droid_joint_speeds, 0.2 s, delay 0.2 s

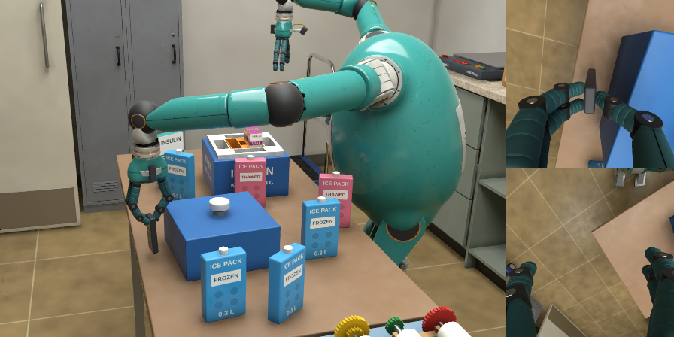R joints 87 102 -58 111 110 -99 -56, 371 -400 1096, 0 0 -100, 0 100 0, 126, tips 0 -75 146, 12 74 147, -12 74 147. L joints 68 83 -64 69 -83 81 -138, 484 544 907, 0 -1 -100, -76 -65 1, 9, tips 0 13 145, 12 -13 146, -12 -13 146. Torso joints 473. Base. Camera -54 1754 1504, 22 -91 -34, -97 -24 1

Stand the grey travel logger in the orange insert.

[0.01, 0.01, 0.01, 0.00, 0.01, -0.01, 0.00, 0.00, 0.000, 0.000, 0.000, 0.000, 0.000, 0.000, 0.000, 0.000, 0.000, 0.42, 0.17, 0.04, 0.20, 0.07, 0.44, 0.17, 1.00, 0.000, 0.000, 0.000, 0.000, 0.000, 0.000, 0.000, 0.000, 0.000, -0.003, 0.000, 0.000, 0.00]
